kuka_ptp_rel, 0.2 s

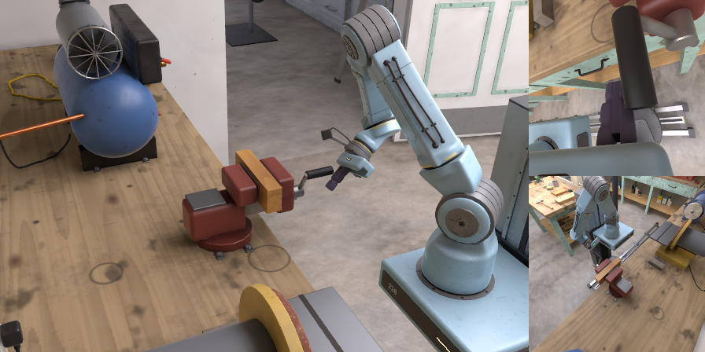R joints 54 36 -45 138 -78 -96 -120, 208 -302 122, 77 19 -61, -1 -95 -32, 0. Torso joints 570. Base. Camera 855 759 888, -34 -78 -52, -92 40 1

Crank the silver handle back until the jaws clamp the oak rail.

PTP_REL {A1 1.50, A2 -0.92, A3 0.62, A4 -8.19, A5 -1.19, A6 -3.06, A7 9.38}
SET_base({forward 0.0, left 0.3, turn_left 0.03})
